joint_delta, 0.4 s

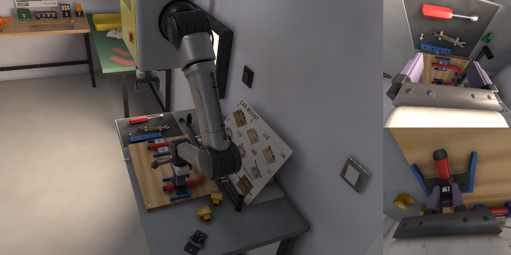R joints 6 42 -96 106 2 -64 -86, 51 -183 68, 0 0 -100, 1 100 0, 22. L joints -7 79 -81 133 3 -46 -4, 46 328 223, 0 -14 -99, 100 0 0, 94. Torso joints 705. Base. Camera -269 -1032 993, 32 75 -58, 93 -35 6

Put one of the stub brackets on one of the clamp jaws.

R499499500498498501501518 L500501500500500500500500 B500500500
